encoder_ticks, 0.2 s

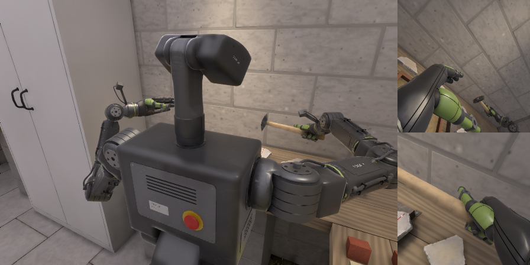R joints 81 41 -79 70 82 -45 29, 677 -201 118, 8 37 -92, 99 8 12, 0, tips 65 97 77, 22 34 65, 6 35 57, -11 33 52, -28 42 69. L joints 6 40 43 127 92 -68 73, 405 316 323, 35 -94 0, -93 -35 6, 96, tips 15 12 123, 21 -106 124, 4 -106 125, -13 -107 122, -28 -104 102. Torso joints 344. Base. Camera -377 -230 603, 81 42 -41, 45 -89 -2
2974,2520,1153,2844,2978,1540,2380,0,65,97,77,22,34,65,6,35,57,-11,33,52,-28,42,69,2112,2501,2535,3488,3095,1275,2883,96,15,12,123,21,-106,124,4,-106,125,-13,-107,122,-28,-104,102,344,0,0,2048

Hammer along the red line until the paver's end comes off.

2975,2524,1159,2849,2987,1542,2381,0,65,96,79,22,35,62,6,37,56,-11,34,49,-28,42,67,2111,2500,2537,3489,3096,1275,2883,96,15,12,123,21,-106,124,4,-106,125,-13,-107,122,-28,-104,102,344,0,0,2048
